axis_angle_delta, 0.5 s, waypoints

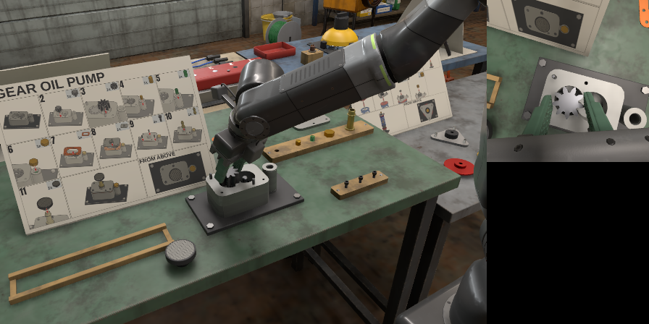R 504 286 935, 39 11 -92, 29 -96 1, 41. Camera -122 593 1401, 74 -40 -54, -49 -87 -3

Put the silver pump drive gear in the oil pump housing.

position: -0.1 -0.1 -1.2; rotation: 1.00 -0.03 0.02 0.5; gripper: 3.1
